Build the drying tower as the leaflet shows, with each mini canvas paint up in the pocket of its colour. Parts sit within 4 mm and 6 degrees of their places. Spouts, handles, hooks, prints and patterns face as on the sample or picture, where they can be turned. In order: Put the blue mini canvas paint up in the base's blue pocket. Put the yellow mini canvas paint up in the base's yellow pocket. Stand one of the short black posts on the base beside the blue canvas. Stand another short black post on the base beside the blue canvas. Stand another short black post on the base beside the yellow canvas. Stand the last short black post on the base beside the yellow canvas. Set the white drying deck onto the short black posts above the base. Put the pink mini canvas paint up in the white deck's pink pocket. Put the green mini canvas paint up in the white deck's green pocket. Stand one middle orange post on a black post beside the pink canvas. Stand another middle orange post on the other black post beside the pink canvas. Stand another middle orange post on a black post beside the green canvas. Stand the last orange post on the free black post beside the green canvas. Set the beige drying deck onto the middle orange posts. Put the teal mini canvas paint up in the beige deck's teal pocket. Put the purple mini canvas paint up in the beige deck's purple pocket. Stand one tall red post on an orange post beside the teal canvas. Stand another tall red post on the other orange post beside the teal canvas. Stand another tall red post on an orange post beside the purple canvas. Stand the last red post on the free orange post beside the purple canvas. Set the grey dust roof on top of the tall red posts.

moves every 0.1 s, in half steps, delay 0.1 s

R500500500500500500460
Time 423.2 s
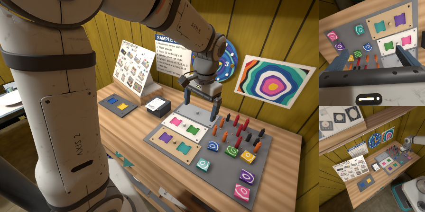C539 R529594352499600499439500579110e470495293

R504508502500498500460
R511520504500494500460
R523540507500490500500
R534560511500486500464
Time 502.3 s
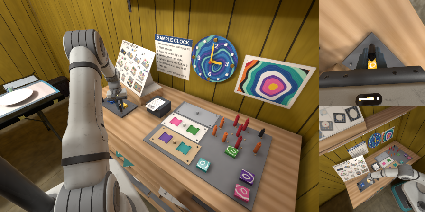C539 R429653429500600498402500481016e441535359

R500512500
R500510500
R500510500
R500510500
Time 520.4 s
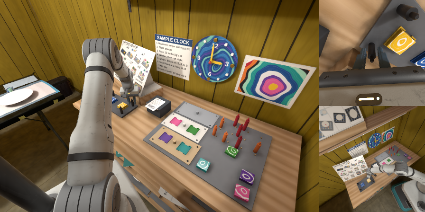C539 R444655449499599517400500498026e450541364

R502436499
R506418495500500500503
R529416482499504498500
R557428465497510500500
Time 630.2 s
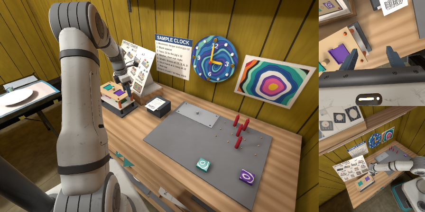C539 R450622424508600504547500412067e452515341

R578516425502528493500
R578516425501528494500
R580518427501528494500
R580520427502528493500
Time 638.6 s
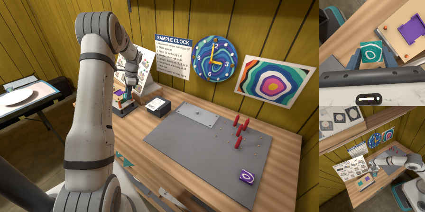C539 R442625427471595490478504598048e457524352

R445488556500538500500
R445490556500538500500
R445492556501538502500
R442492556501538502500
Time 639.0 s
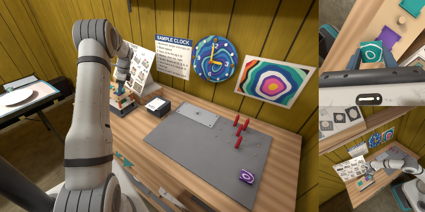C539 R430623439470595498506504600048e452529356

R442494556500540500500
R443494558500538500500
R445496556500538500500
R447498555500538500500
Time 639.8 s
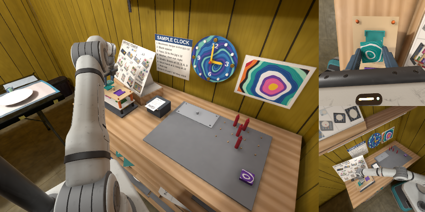C539 R407624463474596513558505582048e439546366

R487524516500514500500
R495516504
R500508500
R500504500
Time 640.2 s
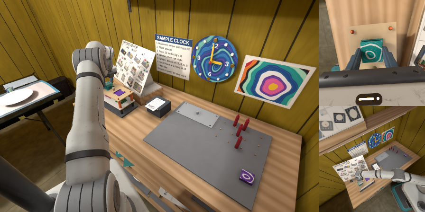C539 R405628465475596515563505578048e438550367

R500502500
hold
hold
hold
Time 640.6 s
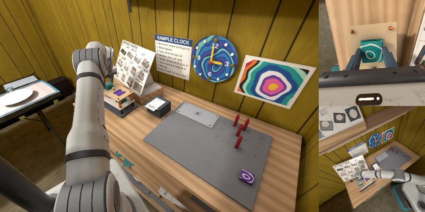C539 R405628465475596515563505578048e438550367

hold
R502504499
R502508499
R502510499
R500508500
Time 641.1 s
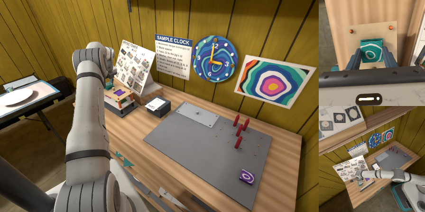C539 R405630464475596515563505578048e438550368

R498506501
R500504503503500500500
R501506502506500501500
R500504500506500501500
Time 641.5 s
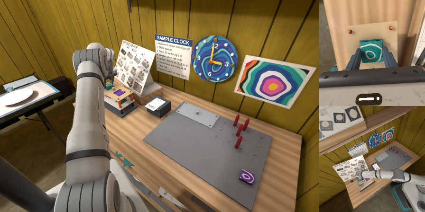C539 R405631465474595516562503578048e438550367

R500504500506500501500
R499504498506500501500
R500504497
hold
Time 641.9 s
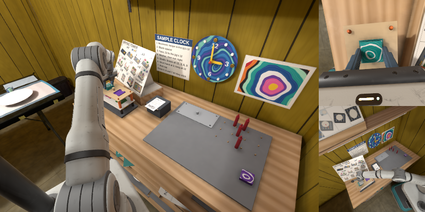C539 R405632465474595520562501578048e438548366

hold
R500500500500500500510
R500500500500500500509
hold
hold
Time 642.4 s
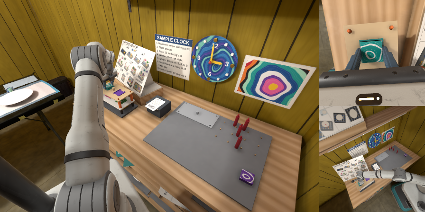C539 R405632465474594520562501578053e438548366

R500498500
R500484500
R503466498
R522456483502496499500
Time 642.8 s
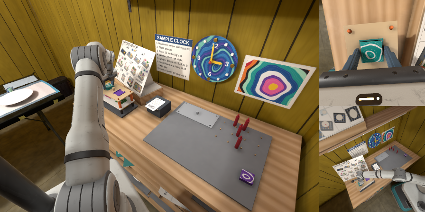C539 R405630465474595520562501578057e438546365

R543458464499490498510
R565470446499484498500
R580488434498480497500
R587500429496478495500
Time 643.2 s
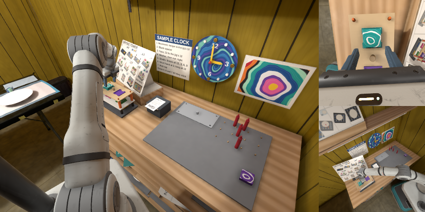C539 R416623456473595517556500583067e445533358

R587504429496476495500
R587506429498476494500
R588508428498476494500
R587510426498478494500
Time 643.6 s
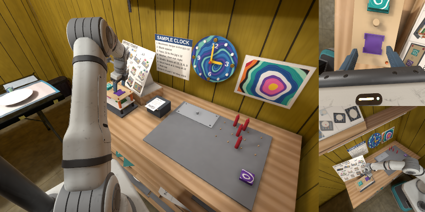C539 R434624441474596512540500592067e454523350

R587512429496478495500
R587512429496476495500
R587512429498476494500
R587512429498476494500
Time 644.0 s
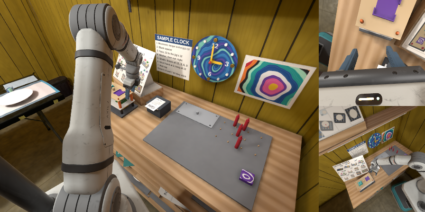C539 R453626425476597506524500597067e462517344

R587512429498476494500
R588514430498478494500
R588514430499478493500
R587512429499476493500
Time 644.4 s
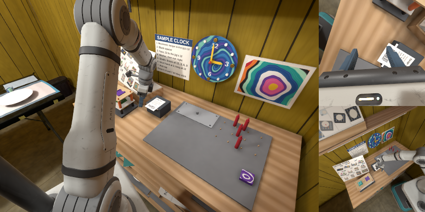C539 R472629410479598502507500600067e469513337

R585512430499476496500
R588514430499478496500
R588514430499478493500
R588512430499476493500
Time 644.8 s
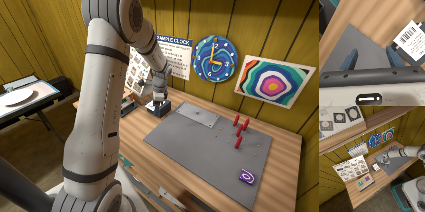C539 R490632395482598499490500599067e477511331

R585512430501476494500
R588514430501478494500
R588514430501478494500
R587512429501476494500
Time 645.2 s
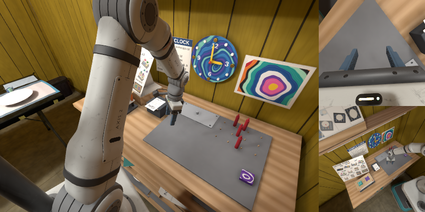C539 R509635380486599497473499596067e485510326

R588512430501476494500
R588512430501476494500
R588514430501478494500
R588514430501478494500
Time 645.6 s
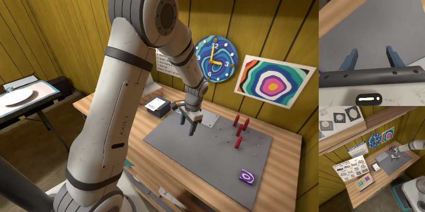C539 R527638365490599496456499590067e494510320

R586514432501476494500
R586514432502476493500
R586514432502478493500
R588516430502478496500
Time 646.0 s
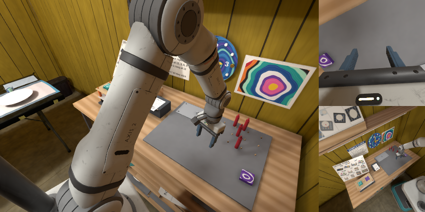C539 R546641351494600497441499581067e503512314

R588516430502476496500
R587518433502476496500
R583518434503478495500
R578520438502480496500
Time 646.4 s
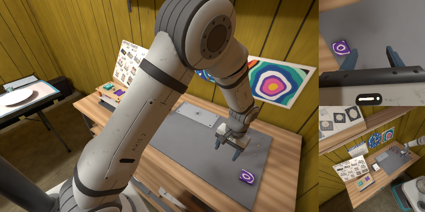C539 R565644336496600498428499570067e513517307

R571518444502480496500
R555518457502484496500
R541518468500488497500
R527514479500492497500
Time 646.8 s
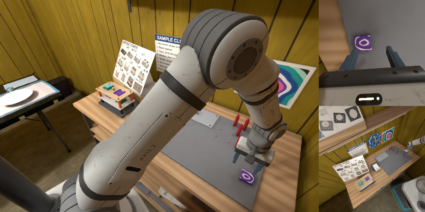C539 R578649325499600500420499560067e521522303

R514510489
R505504496
R502502499500498500500
hold
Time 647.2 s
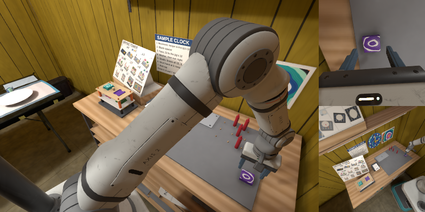C539 R581651323500600500418500557067e523523302

hold
hold
R498514501500502500500
R498528501
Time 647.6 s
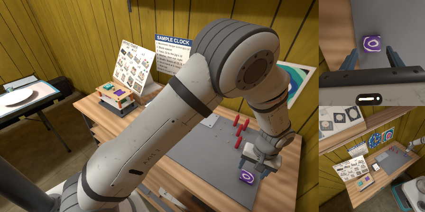C539 R581651323500600500418500557067e523523302

R500538500
R500540500
R500536500
R500528500
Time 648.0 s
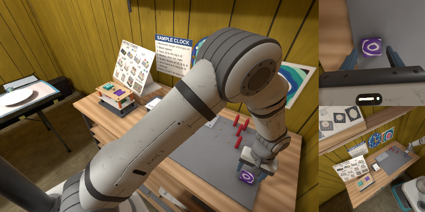C539 R581659323499600500418500557067e527528304

R500518500
R500512500
hold
hold
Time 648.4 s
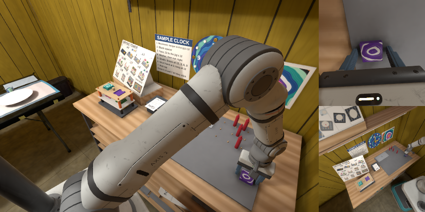C539 R581663323499600500418500557067e529530304

R499498498500500500476
hold
hold
hold
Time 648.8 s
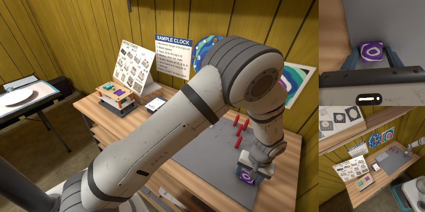C539 R581663323499600500418500557054e528530304

hold
hold
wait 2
R498484501
R494466505
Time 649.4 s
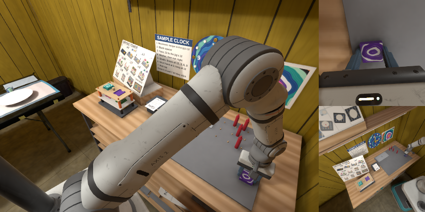C539 R581663323499600500418500557048e528529304

R473456521500494500500
R450456540498486501500
R432460556498480501500
R421468565501478502500
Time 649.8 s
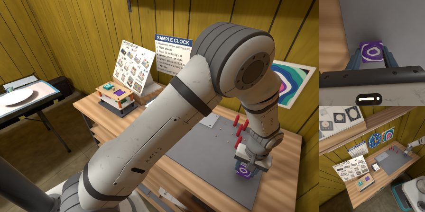C539 R574654329499600499414500552048e519521307

R417474566501476502500
R417476569500476503500
R417478569500476503500
R414480568501476502500
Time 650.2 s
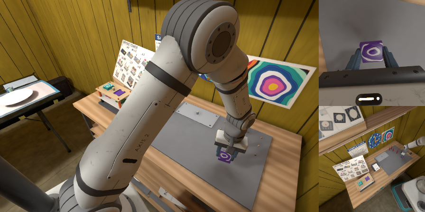C539 R556648343498600499407499536048e508515314

R415480567501476502500
R415480570500476500500
R415482570498476501500
R414484568500476503500
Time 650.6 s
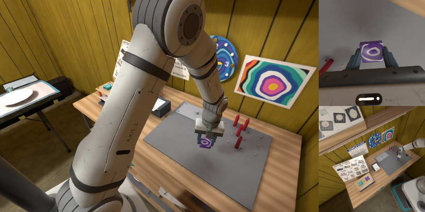C539 R538644358499600498402499519048e496511320

R415484567500476503500
R415484567501478502500
R415484570501478502500
R415484570500476503500
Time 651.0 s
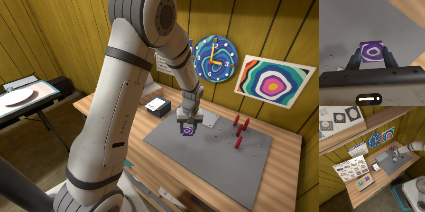C539 R520641372498600498400498501048e486510325

R415484567498476501500
R415484567500476500500
R414484568501476502500
R415484570501476502500
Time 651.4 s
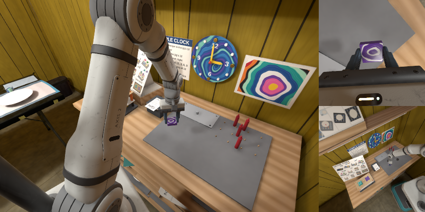C539 R502637387499600497401498483048e476510331

R417486569498476501500
R415486567498476501500
R414484568500476503500
R414484568501476502500
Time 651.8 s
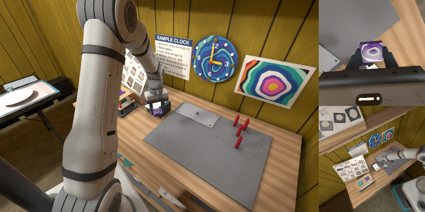C539 R483634402499600495406497466048e468513338

R417486569500478500500
R417486569500478500500
R415486567498476501500
R415484567498476501500
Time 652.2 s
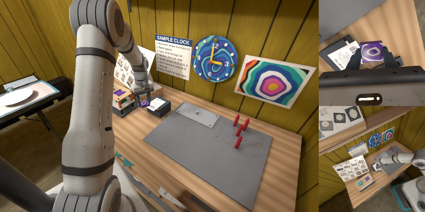C539 R465631416499600495413497450048e459518345

R415486567500476500500
R415486567501476502500
R415488567501476502500
R417488569500478500500
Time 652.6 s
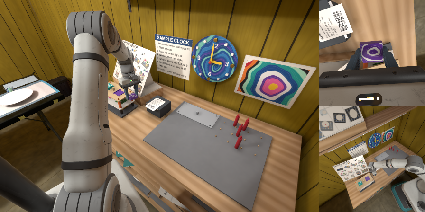C539 R447628431500600494424496436048e450526353

R423490564500478500500
R431494555500480500500
R447500542500484500500
R461506531500490500500
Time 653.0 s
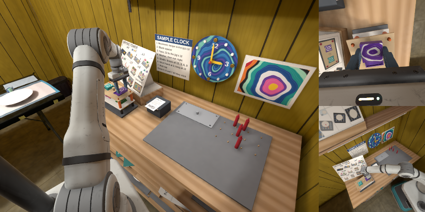C539 R431626444501600494434496425048e443538361

R479512519501494502500
R494512505
R500508500
R502504499
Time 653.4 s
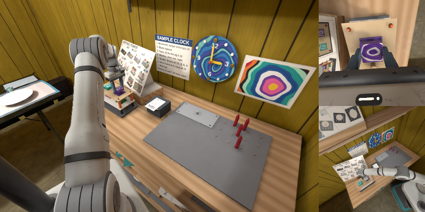C539 R427629447501600494437496422048e441541363

hold
hold
R500500500
hold
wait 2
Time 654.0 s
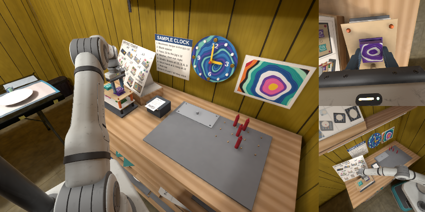C539 R428629447501600494437496422048e441541363

R500502500
R499506498
R499508498
R500508500
R500508503
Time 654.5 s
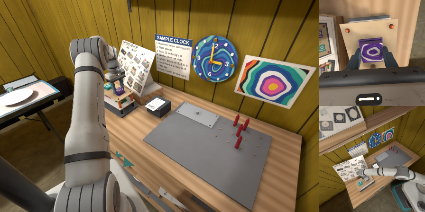C539 R427631447501600494437496422048e441541363

R500506503501500502500
R498504501504500502500
R500502500506500501500
R500504500506500501500
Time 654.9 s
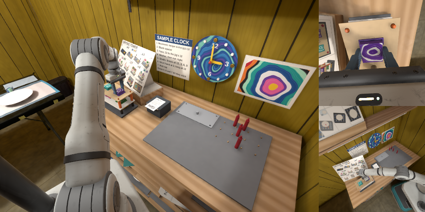C539 R427632447500600496437497422048e441541363

R499506498506500501500
R500504497
hold
hold
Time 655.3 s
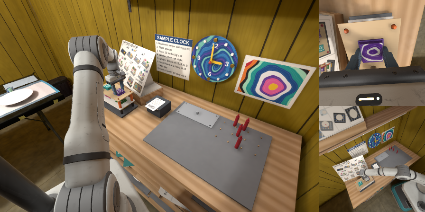C539 R427633447500600499437499422048e442539362

hold
R500500500500500500510
R500500500500500500509
hold
hold
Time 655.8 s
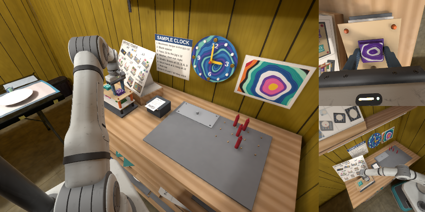C539 R427633447500600499437499422058e442540362

R500490500
R500474500
R513460494501502502500
R538454487
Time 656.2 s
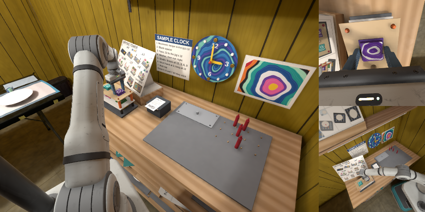C539 R427629447500600499437499422057e442537361

R568460479502504503474
R590476475504508505500
R603490472504510505500
R606498470504510505500
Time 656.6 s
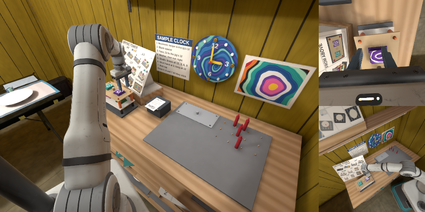C539 R443623442497600501434499425034e452528355

R606500470505510503500
R608502468504510502500
R606502470502508503500
R606504470504508505500
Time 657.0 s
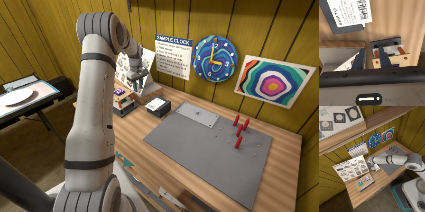C539 R466623436494600505429499430031e463523349

R606506470505510503500
R606506470505510503500
R606508470505510503500
R606508470505510503500
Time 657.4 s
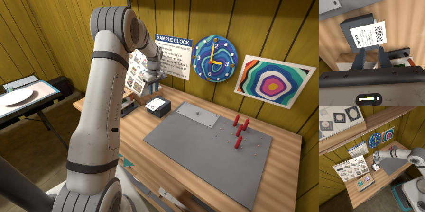C539 R488624430491599509424499435031e474521345

R606506470504510502500
R606506470502510503500
R606508470505508503500
R606510470505508503500
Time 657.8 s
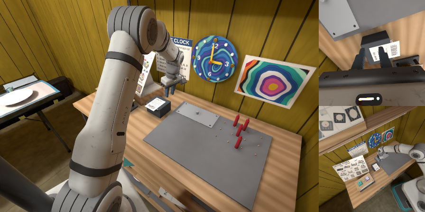C539 R511626423489599513419499441031e486521342

R606508470504510502500
R604508471504510502500
R606508470505510503500
R606508470505510503500
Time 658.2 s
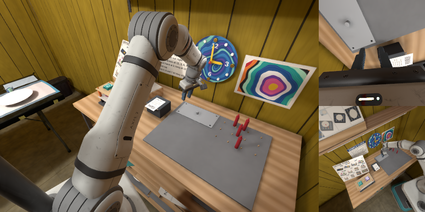C539 R534628417488598517416499446031e498525339

R606508470507510502500
R606510470507510502500
R606510470504510502500
R606510470504510502500
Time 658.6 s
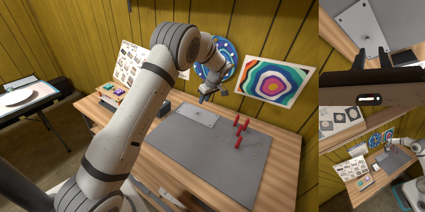C539 R557630410487596523412499453031e510532336

R604512471507510502500
R606514470507508502500
R600514472506508501500
R593516475504508502500
